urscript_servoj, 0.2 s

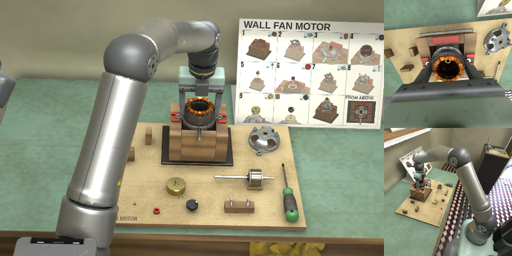R joints 19 35 -7 83 5 62 -27, 575 -237 148, 0 0 -100, 0 -100 0, 78. Torso joints 467. Base. Camera -701 -164 1191, 76 -3 -65, -1 -100 4
servoj([0.3381, 0.6157, -0.1200, 1.4440, 0.0790, 1.0883, -0.4776])
rq_move(75)
set_torso([0.467])
set_base([0.000, 0.000, 0.0000])

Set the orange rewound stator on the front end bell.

servoj([0.3381, 0.6188, -0.1194, 1.4513, 0.0794, 1.0783, -0.4777])
rq_move(98)
